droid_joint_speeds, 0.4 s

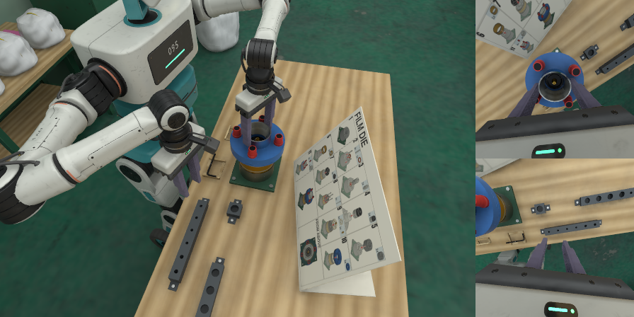R joints 112 69 -95 127 -74 98 -114, 340 -279 186, 0 0 -100, -12 -99 0, 40. L joints 108 4 -95 83 -72 89 -121, 427 -44 187, 0 0 -100, -33 -94 0, 79. Torso joints 387. Base. Camera 641 -592 824, -28 54 -79, 90 43 -3

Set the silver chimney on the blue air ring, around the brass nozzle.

[0.00, 0.00, 0.00, 0.00, 0.00, 0.00, 0.00, 0.69, -0.05, 0.01, -0.03, 0.03, -0.04, -0.05, 0.01, 0.41, 0.000, 0.000, 0.000, 0.000]
